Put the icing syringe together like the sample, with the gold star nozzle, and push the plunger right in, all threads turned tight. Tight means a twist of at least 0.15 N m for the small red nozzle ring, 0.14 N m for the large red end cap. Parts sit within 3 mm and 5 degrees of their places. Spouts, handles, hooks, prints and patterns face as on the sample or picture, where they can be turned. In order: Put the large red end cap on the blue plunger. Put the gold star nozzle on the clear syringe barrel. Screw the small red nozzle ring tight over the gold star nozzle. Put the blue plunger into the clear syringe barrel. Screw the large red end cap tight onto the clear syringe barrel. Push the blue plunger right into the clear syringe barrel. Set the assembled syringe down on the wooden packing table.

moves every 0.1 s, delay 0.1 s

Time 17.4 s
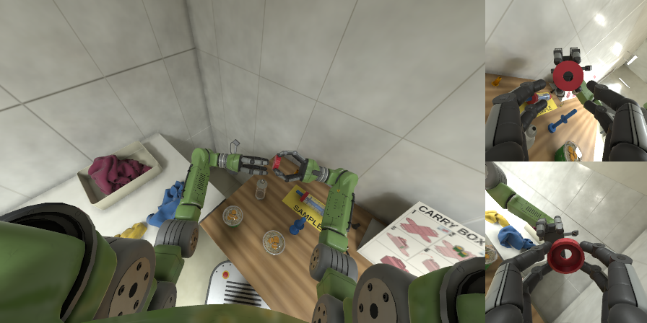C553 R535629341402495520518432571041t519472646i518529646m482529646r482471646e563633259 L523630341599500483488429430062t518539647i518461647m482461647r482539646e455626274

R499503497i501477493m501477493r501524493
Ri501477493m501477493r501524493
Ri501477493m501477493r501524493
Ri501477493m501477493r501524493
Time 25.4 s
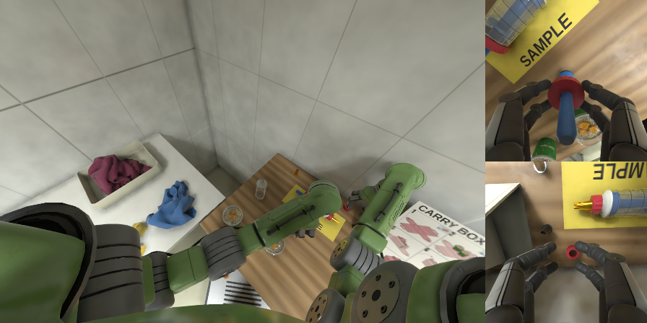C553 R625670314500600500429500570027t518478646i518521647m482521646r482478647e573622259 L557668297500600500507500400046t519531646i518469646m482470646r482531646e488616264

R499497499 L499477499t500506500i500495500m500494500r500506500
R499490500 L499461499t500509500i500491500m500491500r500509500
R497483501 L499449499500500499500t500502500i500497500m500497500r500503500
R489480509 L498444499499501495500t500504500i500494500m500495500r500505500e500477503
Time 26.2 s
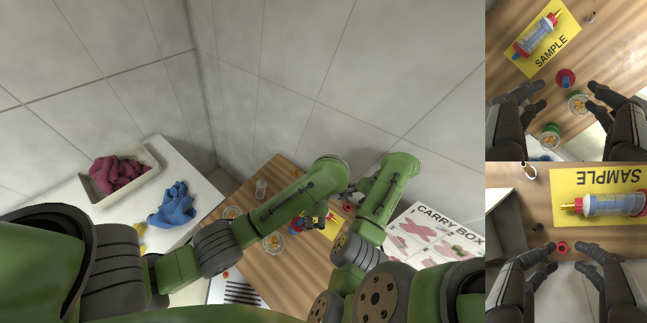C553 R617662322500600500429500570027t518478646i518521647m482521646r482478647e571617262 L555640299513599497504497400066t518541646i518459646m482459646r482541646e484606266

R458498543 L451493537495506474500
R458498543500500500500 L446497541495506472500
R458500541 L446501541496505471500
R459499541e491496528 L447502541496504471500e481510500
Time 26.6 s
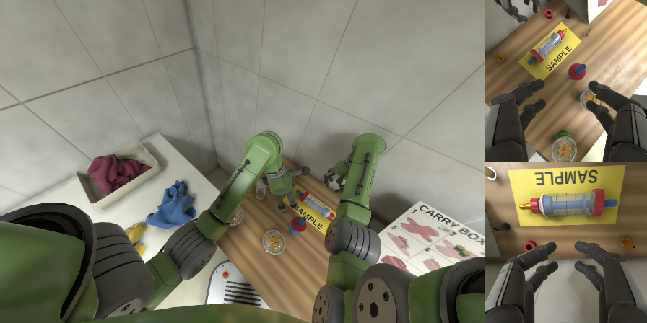C553 R601660339500600499429501570027t518478646i518521647m482521646r482478647e568613271 L539634312546588488494490401067t518542646i518459646m482458646r482542646e467614265

R459500541 L448503541497504471500
R459503542 L448506541497504471500
R461507540 L449510541498504471500
R466514534 L454521536498503472500
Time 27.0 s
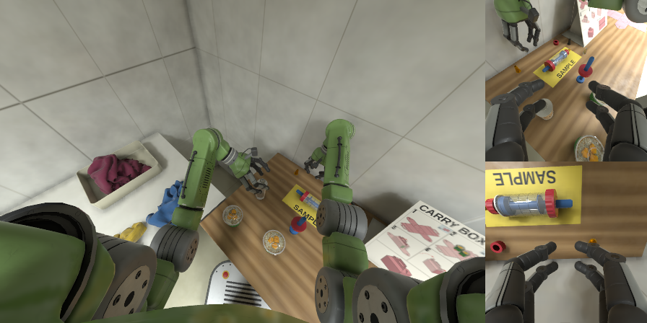C553 R584661357500600499429501570027t518478646i518521647m482521646r482478647e564610284 L518634330577560480483490402067t518542646i518459646m482458646r482542646e457617269

R474521526 L461533530498502472500
R485523514 L475548519498501472500
R495519504 L488557509499501473500
R500511499 L500559501500500479500
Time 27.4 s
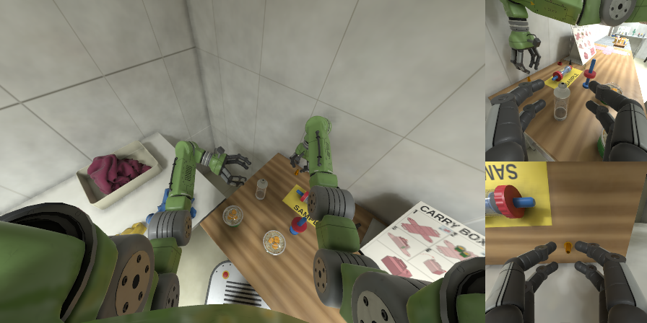C553 R573668368500600499429501570027t518478646i518521647m482521646r482478647e561609292 L502646342594523476476495403067t518542646i518459646m482458646r482542646e450622280

L507554497500500486500
L513538494500500493500
L515520494500500498500
L511507496
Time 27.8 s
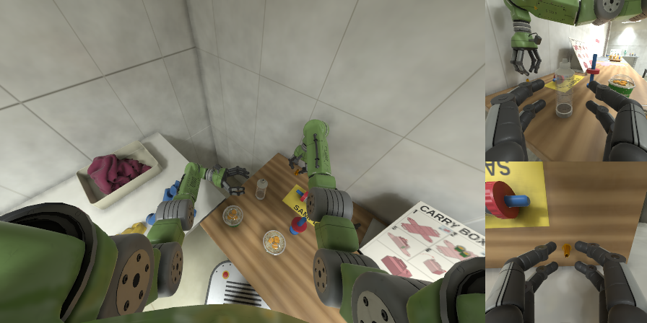C553 R573671368500600500429500570027t518478646i518521647m482521646r482478647e561610292 L504666343597500475475500403067t518542646i518459646m482458646r482542646e449628291

hold
hold
hold
hold
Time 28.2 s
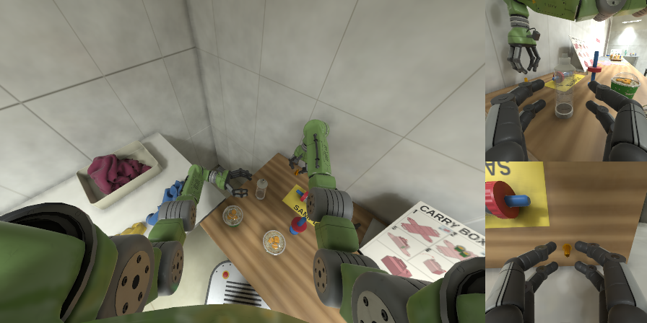C553 R573671368500600500429500570027t518478646i518521647m482521646r482478647e560610292 L506668342597500475475500403067t518542646i518459646m482458646r482542646e450629291

hold
hold
R501499498 L501499498
hold
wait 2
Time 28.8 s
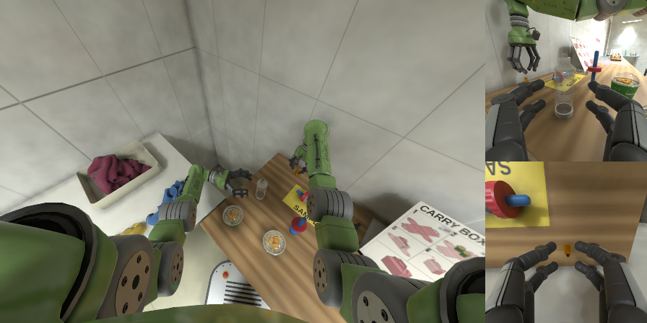C553 R573671368500600500429500570027t518478646i518521647m482521646r482478647e561610292 L507668342597500475475500403067t518542646i518459646m482458646r482542646e450629290

R500509500 L511498498
R500518500500500499500 L522498496
R499526500 L531499493
R500528499t500502500i500497500m500498500r500503500 L533500491499499499500t500497500i500503500m500503500r500497500
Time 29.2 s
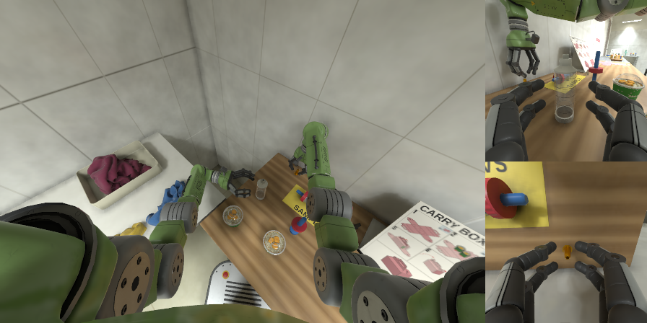C553 R573675368500600499429501570027t518478646i518521647m482521646r482478647e561611292 L511668341597500475475500403067t518542646i518459646m482458646r482542646e452629289

R500524499t500504500i500495500m500495500r500505500 L527499492t500492500i500508500m500508500r500492500
R500515499t500504500i500495500r500505500 L517499494t500488500i500512500m500512500r500488500
R499506499t500504500i500495500m500495500r500505500 L508499497t500489500i500512500m500512500r500488500
Rt500504500i500495500m500495500r500505500 Lt500497500i500505500m500505500r500495500
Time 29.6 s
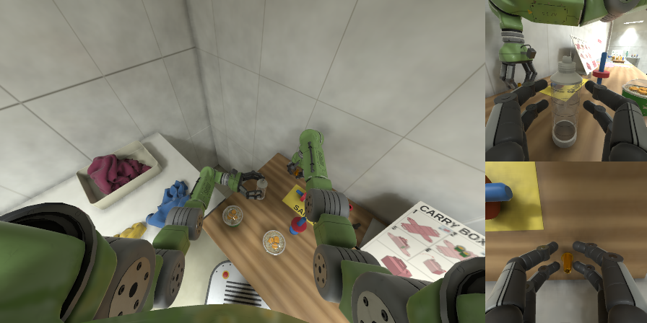C553 R573685369501600499429501570020t518481646i518517647m482518646r482482647e560614293 L522668339597499476476499403053t518534646i518465646m482465646r482535647e456631286

Rt500504500i500495500m500495500r500505500 Lt500494499i500510498m500510498r500490498
Rt500504500i500495500m500495500r500505500 Lt500489497i500516496m500516496r500485496
Rt500504501i500495500m500500499r500500499 Lt500488497i500516496r500484496
Rt500504500i500495499m500500499r500500499
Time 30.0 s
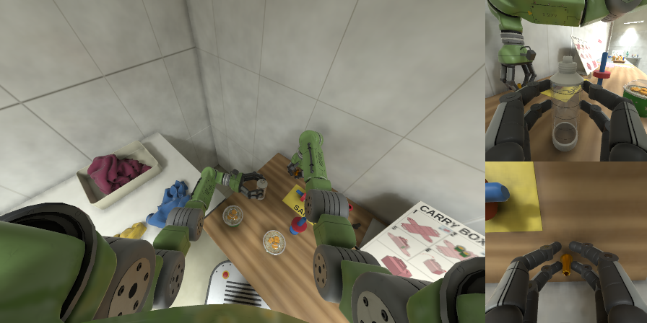C553 R573685369501600500429501570008t518487646i518511647m482514647r482486647e560615293 L523668339597499476476500403042t518529646i518471646m482471646r482529646e456631286

Rt500505500i500494500
Rt500505500
Rt500505500
Rt500502499i500497498m500497499r500503499
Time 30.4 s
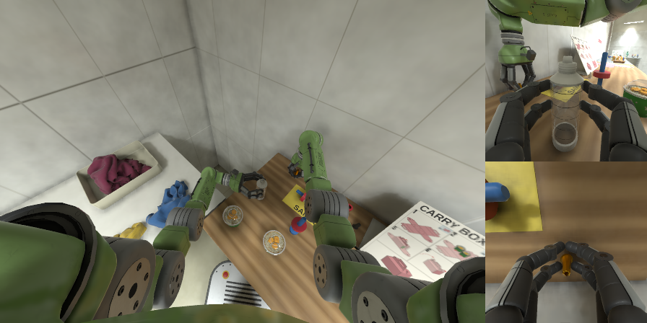C553 R573685369501600500429501570000t518492647i518506647m482515646r482485647e560615293 L523668339597499476476500403042t518529646i518471646m482471646r482529646e456631286

Rt500502498i500495497m500495498r500506498 L500499499
Rt500502498
R500498499t500504499i500494498m500494499r500506499 L500498500
R500489498t500504499 L504492503
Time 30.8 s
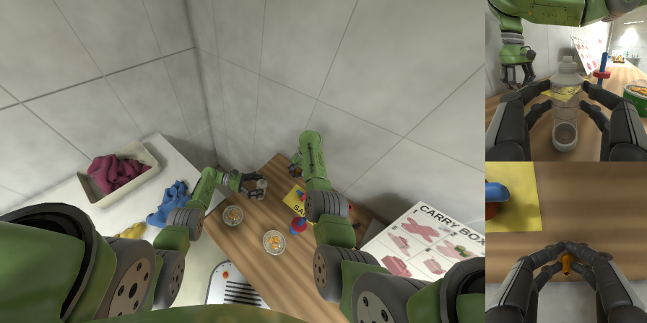C553 R573685369501600500429501570000t518492646i518505646m482514646r482487646e560615293 L523668339597499476476499403042t518529646i518471646m482471646r482529646e456631286

R499477497r500506498 L509484507501499500500
R498461494 L521480517501495500500
R497448490 L532480527500491500500
R496440486m500494498 L540480535500489500500
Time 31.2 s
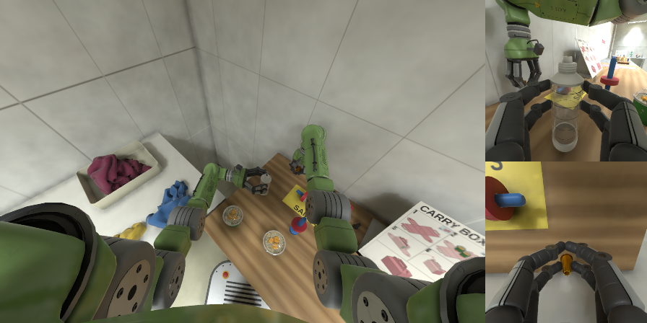C553 R573674367501600500429500570000t518493647i518505647m482514647r482487647e560613291 L529662344598499480480500402042t518529646i518471646m482471646r482529646e458630286

R495437484t500503498r500505498 L543483537500488500500
R495436484i500495498 L542485537500488500500
R494436484 L539486534500489501500
R490437485 L530489526500492501500
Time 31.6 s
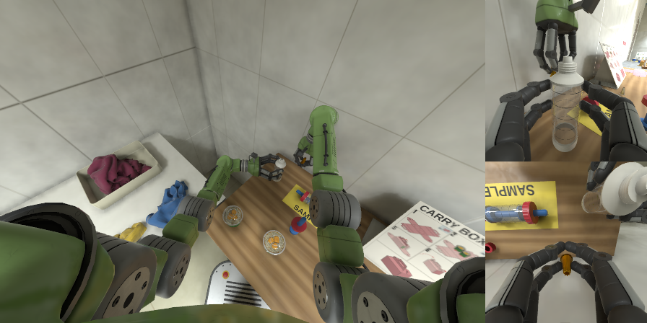C553 R570645360501600501429500570000t518493646i518505647m482514647r482487647e558600285 L548655361600499497497499400042t518529646i518471646m482471646r482529646e466626294

R485440488t500503499 L519493517500495500500
R477452496 L509496508
R470467504e489475509
R464486511i500496498e487488514
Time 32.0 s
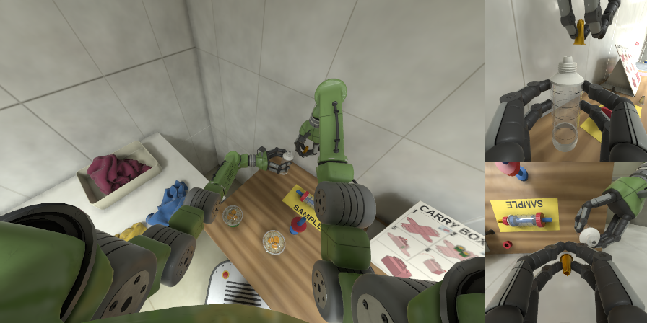C553 R563626359501600500429500570000t518492646i518505647m482514647r482487647e556588284 L554653366600499501501499400042t518529646i518471646m482471646r482529646e469624298

R463501515e486499517 Le500498501
R474512511
R487516505
R496511500
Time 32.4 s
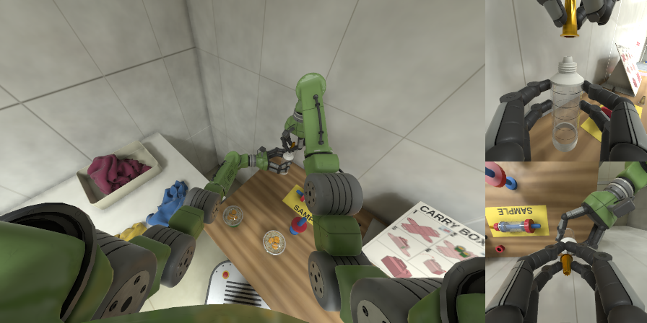C553 R551628363501600499429501570000t518492646i518505647m482514647r482487647e551586289 L554654366600499501501499400042t518529646i518471646m482471646r482529646e470623297

hold
Rt500502499
hold
hold
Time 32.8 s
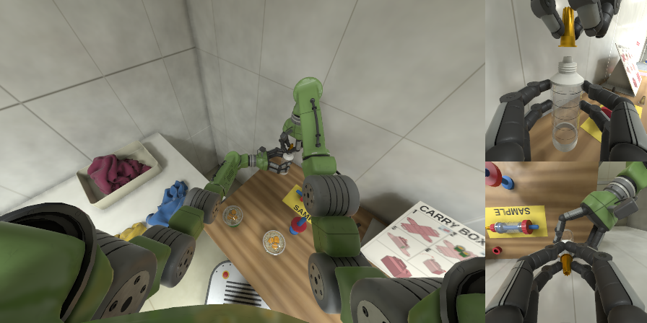C553 R551630364501600500429501570000t518492647i518505646m482514647r482487647e551589289 L554654366600499501501499400042t518529646i518471646m482471646r482529646e469623298

hold
hold
hold
R500503498501500502500
R501507498501500503500
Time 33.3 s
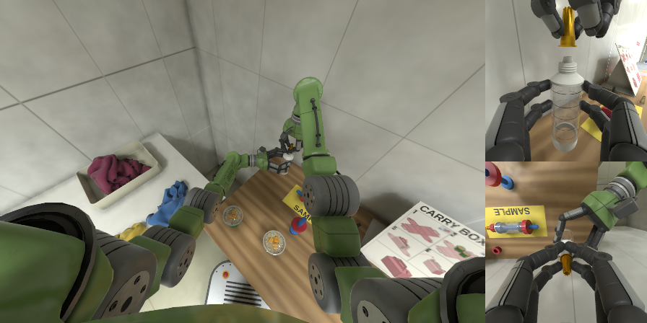C553 R551630364501600500429501570000t518492647i518505646m482514647r482487647e551589289 L554654366600499501501499400042t518529646i518471646m482471646r482529646e469623298

R501509498501500503500
R500507498
R500506498
R500505499
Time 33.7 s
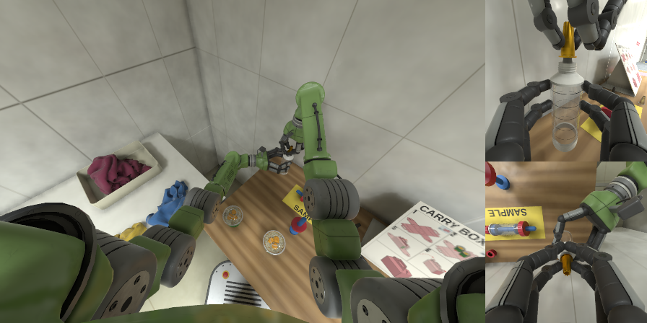C553 R551633364497600501429497570000t518492647i518505646m482514647r482487647e552592288 L554654366600499501501499400042t518529646i518471646m482471646r482529646e469623298

hold
hold
hold
R499500498t500500499i500499499m500496498r500504499 Lt500483494i500524492m500523492r500476492
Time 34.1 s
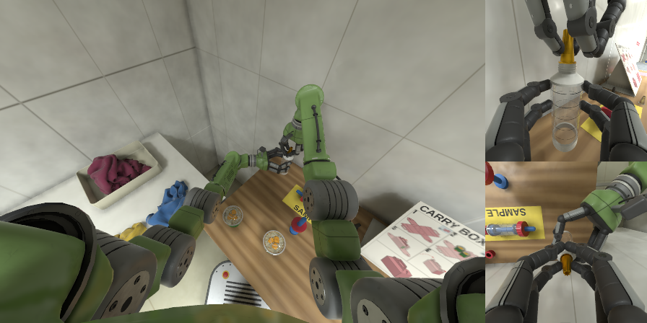C553 R551634364497600501429497570000t518492647i518505646m482514647r482487647e552592288 L554654366600499501501499400042t518529646i518471646m482471646r482529646e469623298

R499500498500501500500t500493500i500508500m500502499r500498500 Lt500477492i500532488m500532488r500468488
Rt500485500i500518501m500509500r500491500 Lt500477492
R500499499t500484500i500520501m500510500r500489500 Li500532488r500468488
Rt500489500r500490500 Lr500469488
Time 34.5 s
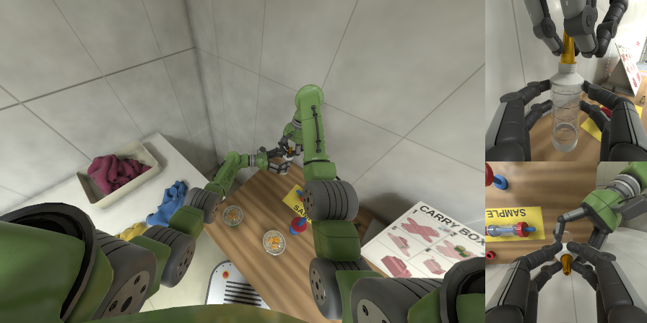C553 R551635363497600501430497571019t518481646i518516647m482519647r482482647e552592288 L554654366600499501501499400040t518528646i518472646m482472646r482528646e469623298

Rr500495500 Li500531488
Rt500499500 Lt500478493m500530489
R500498498
R500490498t500501500i500499499
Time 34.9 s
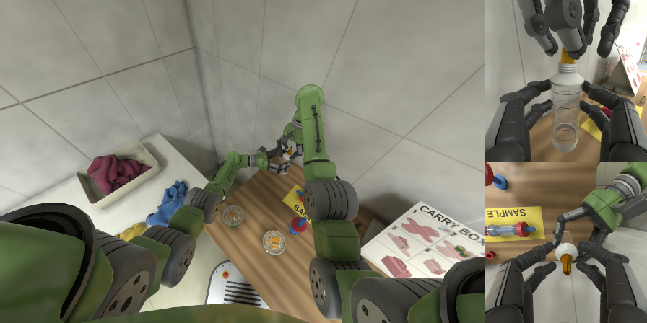C553 R551635364497600501430497571036t518474646i518526647m482525647r482475647e552592288 L554654366600499501501499400040t518528646i518472646m482472646r482528646e469623298

R500481498 Lt500479493i500530489r500470489
R503475497i500499500
R508475495
R519485487
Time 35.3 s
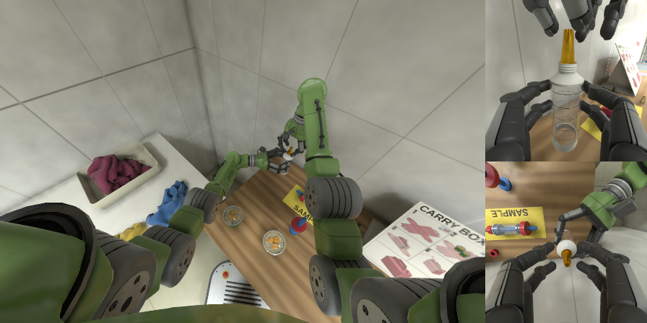C553 R552628363497600501430497571034t518475646i518525646m482525647r482475647e552588288 L554654366600499501501499400040t518528646i518472646m482472646r482528646e469623298

R531496480
R541509474
R547516471500500499500
R548522470 L500499499
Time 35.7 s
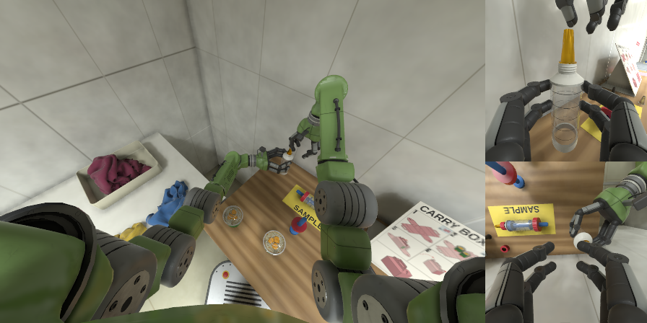C553 R566627355497600501430497571034t518475646i518525647m482525647r482475647e558589280 L554654366600499501501499400040t518528646i518472646m482472646r482528646e469623298

R547524471500500498500
R545527472
R544530473
R544531473500500498500
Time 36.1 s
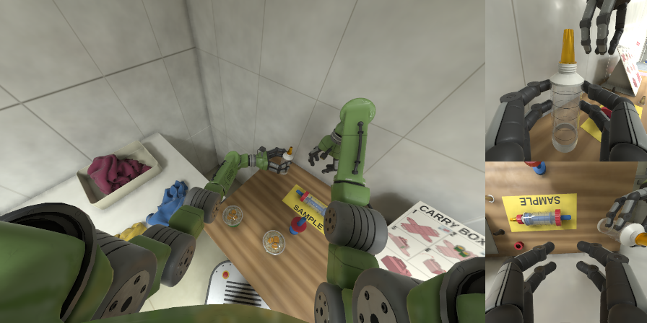C553 R583636345498600502429498571034t518475646i518525647m482525647r482475647e563597273 L554654367600499501501499400040t518528646i518472646m482472646r482528646e469623298

R543532473
R543532473
R543532473500499498500
R543532473
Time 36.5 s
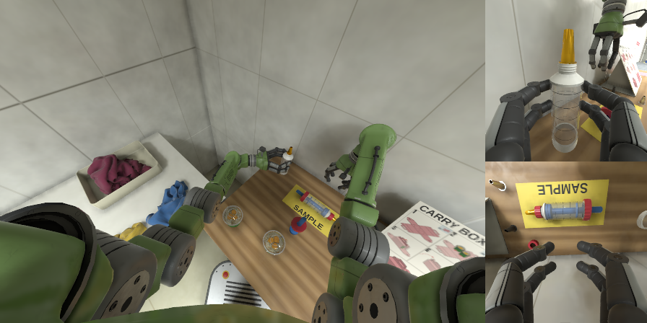C553 R602650334499600502429498571034t518475646i518525647m482525647r482475647e567607266 L554654367600499501501499400040t518528646i518472646m482472646r482528646e469623298

R542533473
R538532476
R532531480
R521526487500500498500
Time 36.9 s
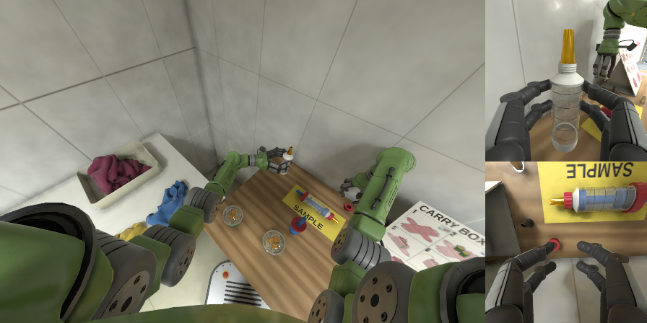C553 R619664323500600502429499570034t518475646i518525647m482525647r482475647e572616262 L554654367600499501501499400040t518528646i518472646m482472646r482528646e469623298

R510519493
R502510497
R499502499
hold
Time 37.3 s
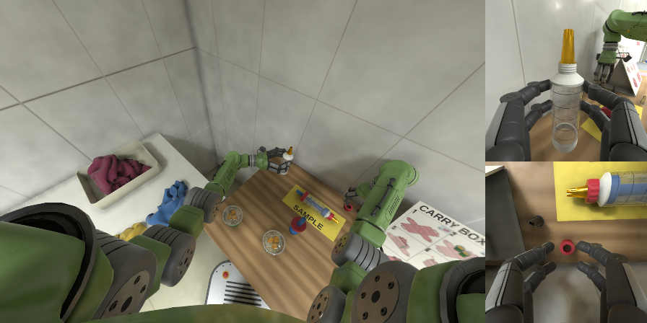C553 R626673320501600502429500570034t518475646i518525647m482525647r482475647e574620261 L553654367600499501501499400040t518528646i518472646m482472646r482528646e469623298

hold
hold
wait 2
R498499500 L498499499
hold
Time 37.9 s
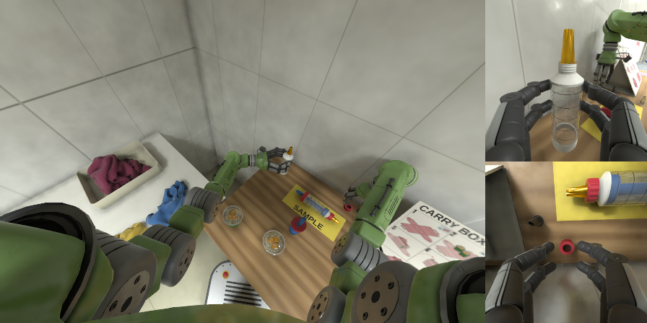C553 R626673320502600502429500570034t518475646i518525647m482525647r482475647e574620261 L554654367600499501501499400040t518528646i518472646m482472646r482528646e469623298

hold
hold
R500508501
R502518504
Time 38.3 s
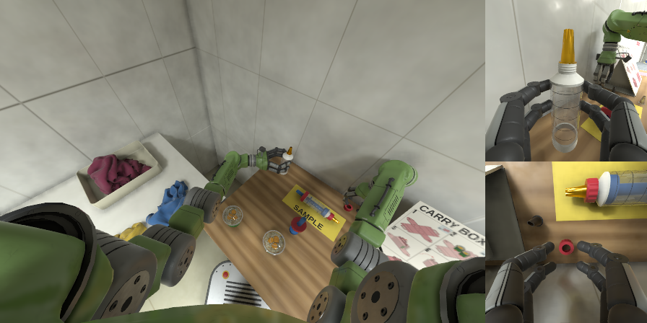C553 R626673320502600502429500570034t518475646i518525647m482525647r482475647e574620261 L553654367600499501501499400040t518528646i518472646m482472646r482528646e469623298

R503526505501500500500
R503529504t500502500i500497500m500497500r500503500
R502524502t500508500i500491500m500492500r500509500
R500516500t500501500i500497499m500498499r500502499
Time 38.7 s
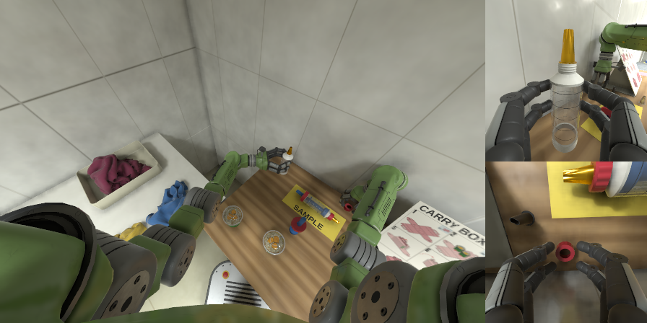C553 R627684322501600502429499570031t518476646i518523647m482523647r482477647e575623262 L553654367600499501501499400040t518528646i518472646m482472646r482528646e469623298

Rt500505499i500492498m500492498r500508498 L498498498
Rt500504500i500496500m500496500r500504500
R499499499m500497501r500503501
Rt500503501i500501501m500498501r500499501
